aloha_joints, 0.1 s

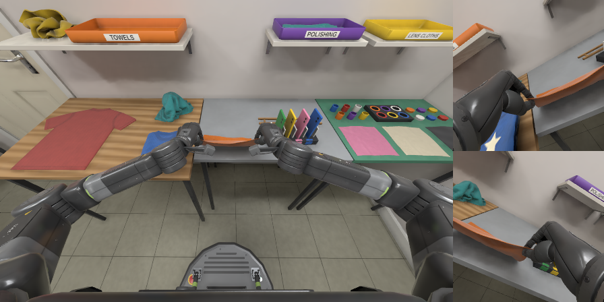R joints 57 48 -70 123 7 -65 83, 520 -122 124, 44 22 -87, 89 -1 45, 0, tips 15 40 125, 16 53 126, 6 45 63, -10 43 56, -22 42 51. L joints 51 41 -63 122 4 -71 75, 522 101 124, 44 -17 -88, -89 0 -45, 0, tips 14 -36 124, 17 -47 124, 7 -45 62, -10 -43 56, -22 -42 51. Torso joints 260. Base. Head 0 47. Camera 105 0 564, 63 0 -78, 0 -100 0
[0.889, 0.707, -1.093, 2.131, 0.073, -1.248, 1.303, 0.00, 0.014, -0.036, 0.124, 0.017, -0.047, 0.124, 0.007, -0.045, 0.062, -0.010, -0.043, 0.056, -0.022, -0.042, 0.051, 0.996, 0.843, -1.225, 2.152, 0.114, -1.127, 1.447, 0.00, 0.015, 0.040, 0.125, 0.016, 0.053, 0.126, 0.006, 0.045, 0.063, -0.010, 0.043, 0.056, -0.022, 0.042, 0.051, 0.260, 0.000, 0.000, 0.000, -0.001, 0.822]

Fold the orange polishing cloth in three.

[0.996, 0.693, -1.047, 2.121, 0.292, -1.329, 1.228, 0.00, 0.016, -0.049, 0.121, 0.019, -0.037, 0.119, 0.007, -0.045, 0.062, -0.010, -0.044, 0.055, -0.021, -0.041, 0.052, 1.116, 0.832, -1.195, 2.143, 0.351, -1.201, 1.361, 0.00, 0.016, 0.054, 0.121, 0.018, 0.040, 0.121, 0.006, 0.045, 0.063, -0.011, 0.043, 0.056, -0.021, 0.042, 0.051, 0.261, 0.000, 0.000, 0.000, -0.001, 0.822]
